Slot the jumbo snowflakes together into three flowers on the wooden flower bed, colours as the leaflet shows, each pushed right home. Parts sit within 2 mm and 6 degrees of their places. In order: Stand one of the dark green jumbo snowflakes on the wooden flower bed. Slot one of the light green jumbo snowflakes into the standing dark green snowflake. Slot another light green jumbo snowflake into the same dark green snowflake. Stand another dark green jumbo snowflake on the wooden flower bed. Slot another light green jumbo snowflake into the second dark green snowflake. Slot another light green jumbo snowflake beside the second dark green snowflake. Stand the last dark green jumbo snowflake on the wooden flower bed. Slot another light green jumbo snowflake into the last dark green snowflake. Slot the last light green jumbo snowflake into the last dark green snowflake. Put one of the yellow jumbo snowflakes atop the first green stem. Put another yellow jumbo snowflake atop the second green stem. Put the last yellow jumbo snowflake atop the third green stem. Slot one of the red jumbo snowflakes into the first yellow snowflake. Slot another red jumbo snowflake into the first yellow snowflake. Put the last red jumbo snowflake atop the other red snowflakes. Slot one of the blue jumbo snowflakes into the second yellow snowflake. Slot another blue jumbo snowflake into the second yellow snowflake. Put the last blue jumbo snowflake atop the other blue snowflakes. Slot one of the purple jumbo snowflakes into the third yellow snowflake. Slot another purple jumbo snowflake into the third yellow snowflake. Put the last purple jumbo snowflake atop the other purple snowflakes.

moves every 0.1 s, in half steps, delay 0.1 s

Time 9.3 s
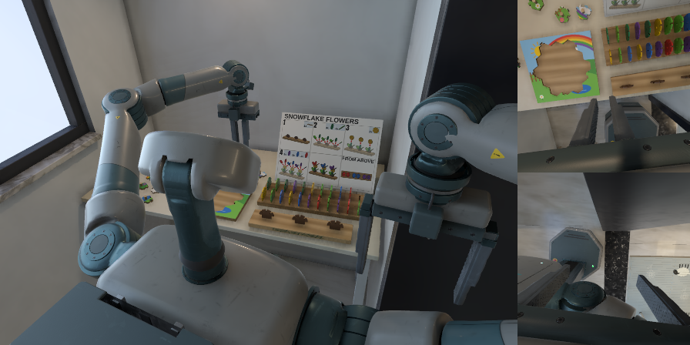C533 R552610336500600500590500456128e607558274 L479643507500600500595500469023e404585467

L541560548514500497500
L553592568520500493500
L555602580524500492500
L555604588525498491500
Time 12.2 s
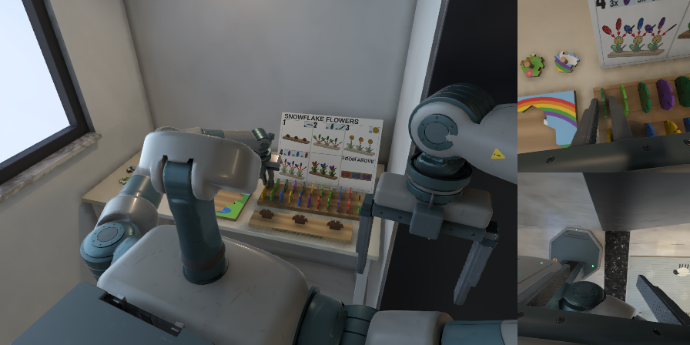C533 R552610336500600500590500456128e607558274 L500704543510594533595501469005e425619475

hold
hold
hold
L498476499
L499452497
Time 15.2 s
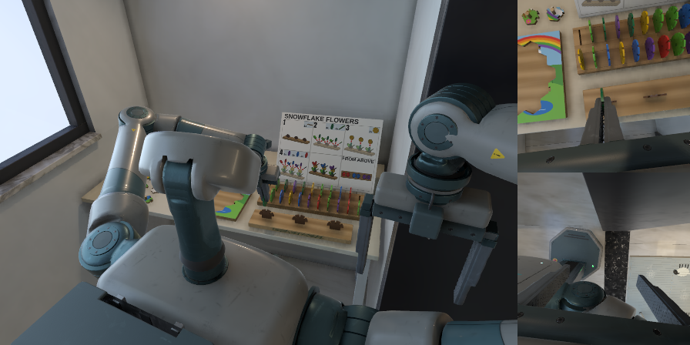C533 R552610336500600500590500456128e607558274 L497684492510594533595500469004e407599471

L506466610
L507478625
L508490632503500499500e529514507
L508498632e538518508
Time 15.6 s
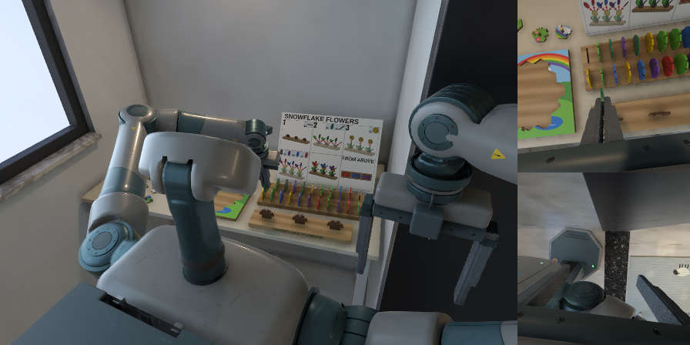C533 R552610336500600500590500456128e607558274 L498679507510594532595501469004e409599471

L508508632505500498500e548522510
L507518630e551536512
L507538619e555550513
L505558601e556554511
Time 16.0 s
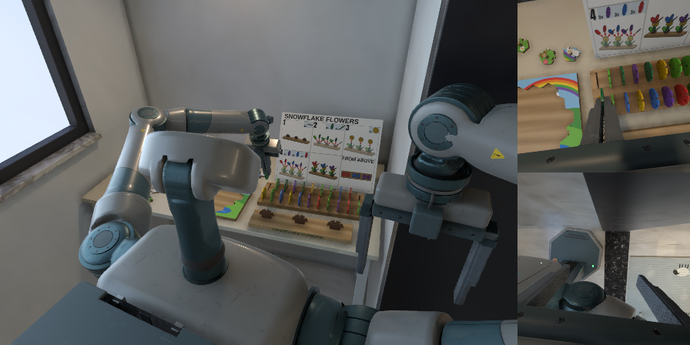C533 R552610336500600500590500456128e607558274 L500679529510594533595500469004e415602473

L503570570e544552509
L502568539e530546505
L500554517
L499542504
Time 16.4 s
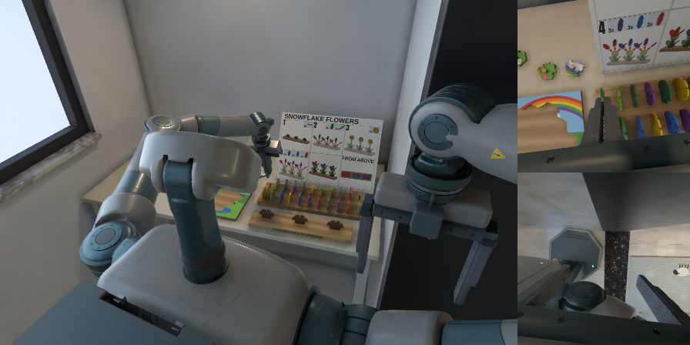C533 R552610336500600500590500456128e607558274 L500689542510594534595500469004e423610474

L499526502
L498518499
hold
L499504497
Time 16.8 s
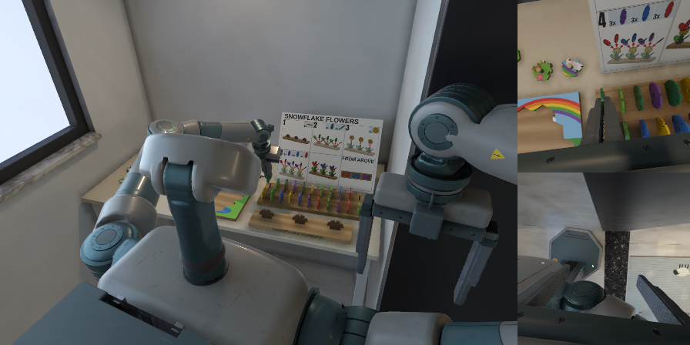C533 R552610336500600500590500456128e607559274 L501695543511593534595500469004e423613475

hold
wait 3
L497500497
L497504497
L497512497
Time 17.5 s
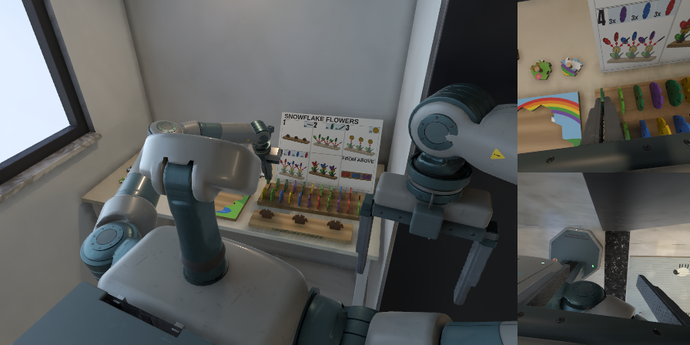C533 R552610336500600500590500456128e607559274 L501696543511593534595500469004e423613475

L499516497
L499516497
hold
hold
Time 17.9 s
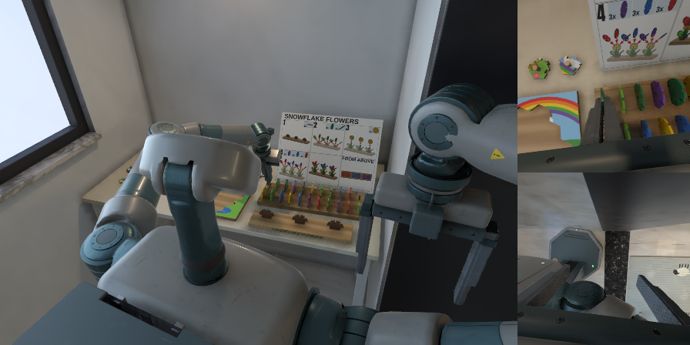C533 R552610336500600500590500456128e607559274 L500698543511593534595500469004e423615475

hold
hold
L498504499
L498508499
L498510499
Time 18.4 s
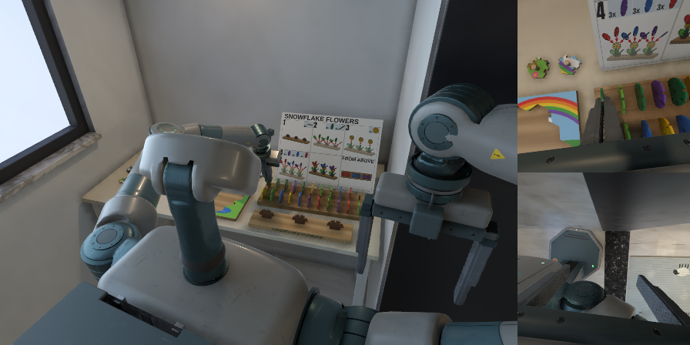C533 R552610336500600500590500456128e607559274 L500699543511593534595500469004e423615475

L498508499
hold
hold
hold
